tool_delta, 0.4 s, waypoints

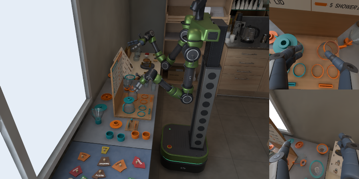R -38 678 1915, -91 34 -25, -27 0 96, 126, tips 0 -75 146, 12 74 147, -12 74 147. L -1 901 1500, -61 79 10, 17 1 99, 60, tips 0 38 145, 12 -39 146, -12 -39 146. Base. Camera 1075, 0 52 85, 100 1 0

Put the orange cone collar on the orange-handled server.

R500500500t500500500 L509343500525479460502t500502500i500499500m500500501 B500500500
